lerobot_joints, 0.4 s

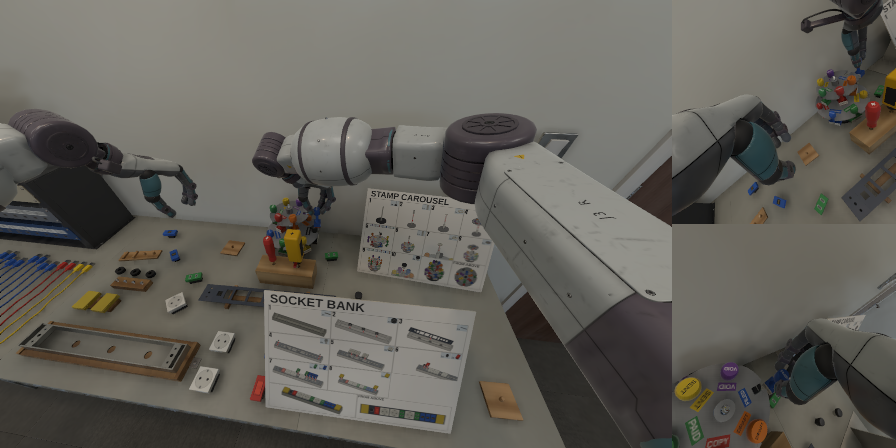R joints 113 7 -102 76 -113 104 -49, 794 66 987, -2 0 -100, 46 -89 -1, 15, tips 21 38 153, 35 74 155, 9 73 154. L joints 108 79 -84 108 83 -56 12, 689 433 1084, 0 0 -100, -94 33 0, 36, tips 21 -30 153, 34 -86 155, 9 -86 155. Torso joints 487. Base. Head 0 42. Camera 195 1 1458, 74 0 -67, 0 -100 0
{"right_j1.pos": 113.0, "right_j2.pos": 7.1, "right_j3.pos": -101.6, "right_j4.pos": 76.5, "right_j5.pos": -113.1, "right_j6.pos": 103.9, "right_j7.pos": -49.3, "right_grip.pos": 13, "right_thumb_x.pos": 20.7, "right_thumb_y.pos": 38.1, "right_thumb_z.pos": 153.1, "right_index_x.pos": 34.5, "right_index_y.pos": 74.4, "right_index_z.pos": 155.3, "right_middle_x.pos": 9.1, "right_middle_y.pos": 73.5, "right_middle_z.pos": 153.7, "left_j1.pos": 108.3, "left_j2.pos": 78.9, "left_j3.pos": -84.1, "left_j4.pos": 108.2, "left_j5.pos": 82.7, "left_j6.pos": -55.9, "left_j7.pos": 12.2, "left_grip.pos": 30, "left_thumb_x.pos": 21.2, "left_thumb_y.pos": -29.7, "left_thumb_z.pos": 153.2, "left_index_x.pos": 33.6, "left_index_y.pos": -85.7, "left_index_z.pos": 154.9, "left_middle_x.pos": 8.8, "left_middle_y.pos": -85.8, "left_middle_z.pos": 154.8, "t1.pos": 486.8, "forward.pos": 0.0, "left.pos": 0.0, "turn_left.pos": 0.0, "pan.pos": 0.0, "tilt.pos": 42.1}

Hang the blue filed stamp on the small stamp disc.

{"right_j1.pos": 112.9, "right_j2.pos": 5.0, "right_j3.pos": -101.4, "right_j4.pos": 73.4, "right_j5.pos": -113.0, "right_j6.pos": 104.3, "right_j7.pos": -49.0, "right_grip.pos": 0, "right_thumb_x.pos": 23.3, "right_thumb_y.pos": 48.1, "right_thumb_z.pos": 150.9, "right_index_x.pos": 33.1, "right_index_y.pos": 67.4, "right_index_z.pos": 153.2, "right_middle_x.pos": 9.0, "right_middle_y.pos": 70.6, "right_middle_z.pos": 152.4, "left_j1.pos": 108.3, "left_j2.pos": 79.0, "left_j3.pos": -84.1, "left_j4.pos": 108.2, "left_j5.pos": 82.8, "left_j6.pos": -55.8, "left_j7.pos": 12.1, "left_grip.pos": 30, "left_thumb_x.pos": 21.5, "left_thumb_y.pos": -29.6, "left_thumb_z.pos": 153.3, "left_index_x.pos": 33.0, "left_index_y.pos": -86.3, "left_index_z.pos": 154.6, "left_middle_x.pos": 8.7, "left_middle_y.pos": -85.3, "left_middle_z.pos": 154.8, "t1.pos": 486.8, "forward.pos": 0.0, "left.pos": 0.2, "turn_left.pos": 0.0, "pan.pos": -0.1, "tilt.pos": 42.0}
